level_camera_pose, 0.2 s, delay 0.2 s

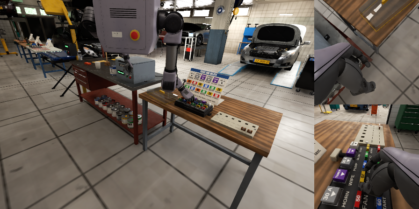R 327 559 1197, 38 85 36, 60 7 -79, 11, tips 14 30 124, 22 66 125, 5 45 63, -12 43 55, -28 40 50. L -303 414 1492, -41 82 -40, -72 -56 -40, 24, tips 15 -20 124, 23 -73 125, 5 -44 74, -11 -40 66, -27 -38 59. Base. Camera 631, 2 46 89, 100 -4 0
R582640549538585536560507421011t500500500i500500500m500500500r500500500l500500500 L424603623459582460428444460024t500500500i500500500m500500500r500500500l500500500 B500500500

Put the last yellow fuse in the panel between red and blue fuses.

R582641550538585536560507421000t505525491i498474490 Lm500500501l500500499
